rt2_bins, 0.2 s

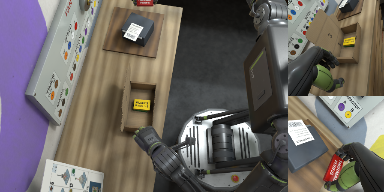R 479 -513 921, 0 -1 -100, 100 5 0, 76, tips 15 3 125, 21 93 125, 4 94 125, -13 92 121, -27 91 108. L 441 154 939, 4 -5 -100, -52 85 -6, 34, tips 15 -22 124, 21 -71 125, 4 -72 125, -12 -72 121, -27 -74 109. Base. Camera 461 416 1973, 1 -39 -92, -100 -3 1

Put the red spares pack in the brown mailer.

0 127 138 140 128 128 131 94 128 128 128 128 128 128 128 128 128 128 128 128 128 128 128 128 128 128 128 128 128 163 128 128 128 128 128 128 128 128 128 128 128 128 128 128 128 128 128 128
